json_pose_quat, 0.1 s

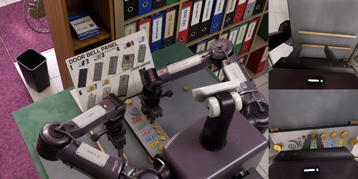R 476 -81 63, 0 0 -100, -100 4 0, 18. L 409 145 120, 0 0 -100, 100 -3 0, 80. Base. Camera -305 503 1441, 54 -34 -77, -54 -84 0
{"right": {"position": [0.476, -0.081, 0.063], "rotation": [0.001, -0.694, 0.720, -0.002], "gripper": 0.018}, "left": {"position": [0.409, 0.145, 0.120], "rotation": [0.001, 0.719, 0.695, 0.000], "gripper": 0.080}, "base": [0.000, 0.000, 0.000]}

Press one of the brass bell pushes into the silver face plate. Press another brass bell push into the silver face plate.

{"right": {"position": [0.475, -0.081, 0.061], "rotation": [0.000, -0.694, 0.720, -0.002], "gripper": 0.000}}
